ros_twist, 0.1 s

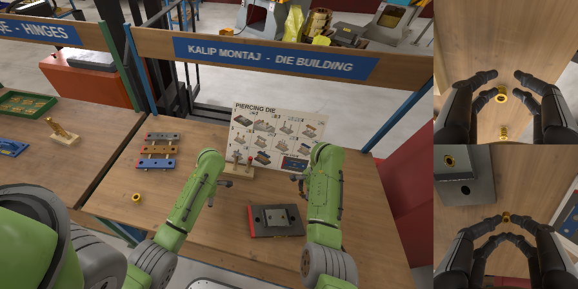R 547 -247 91, 4 -10 -99, 97 25 1, 11, tips 18 -12 146, 18 15 146, -18 7 146, -18 -4 146. L 432 148 75, -2 10 -100, -98 -19 0, 26, tips 18 21 147, 18 -21 146, -18 -21 147, -18 21 147. Base. Camera 108 19 819, 62 16 -76, 25 -97 0

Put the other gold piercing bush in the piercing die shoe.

right_twist: {linear: {x: -0.159, y: 0.149, z: 0.028}, angular: {x: 0.00, y: 0.00, z: 0.00}}
right_gripper: {position: 0.000}
right_thumb: {thumb_x: 0.000, thumb_y: 0.000, thumb_z: 0.000}
right_index: {index_x: 0.000, index_y: 0.000, index_z: 0.000}
right_middle: {middle_x: 0.000, middle_y: 0.000, middle_z: 0.000}
right_ring: {ring_x: 0.000, ring_y: 0.000, ring_z: 0.000}
left_twist: {linear: {x: 0.000, y: 0.000, z: 0.000}, angular: {x: 0.00, y: 0.00, z: 0.00}}
left_gripper: {position: 0.026}
left_thumb: {thumb_x: 0.000, thumb_y: 0.000, thumb_z: 0.000}
left_index: {index_x: 0.000, index_y: 0.000, index_z: 0.000}
left_middle: {middle_x: 0.000, middle_y: 0.000, middle_z: 0.000}
left_ring: {ring_x: 0.000, ring_y: 0.000, ring_z: 0.000}
cmd_vel: {linear: {x: 0.000, y: 0.000}, angular: {z: 0.00}}
